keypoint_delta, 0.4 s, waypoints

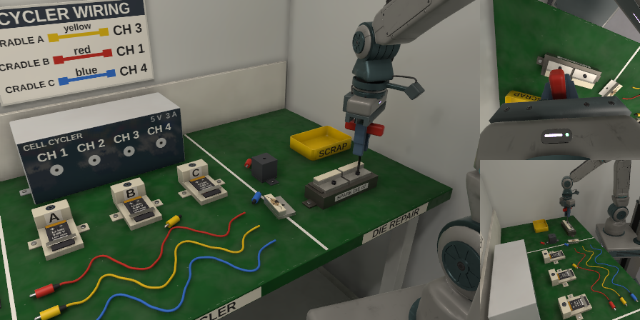R 254 383 761, 0 100 0, -57 0 -82, 17. Camera 489, -1 47 88, 100 2 0

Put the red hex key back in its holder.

R499478500490499485509499513
